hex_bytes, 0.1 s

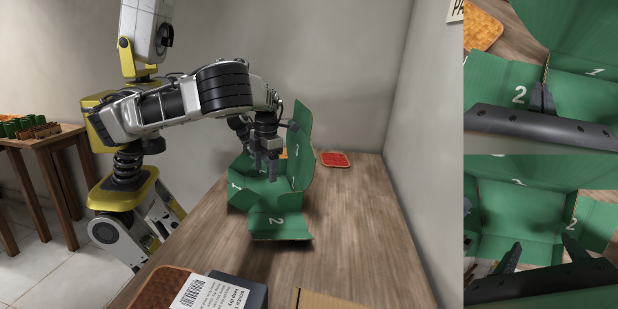R 90 352 704, 1 100 0, 38 0 -93, 80. L 130 413 887, 56 83 -1, -2 0 -100, 2. Base. Camera 465, -1 38 92, 100 3 0

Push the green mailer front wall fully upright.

76F8297F77FF7FF5B84628018057FE800800800FFF800800800
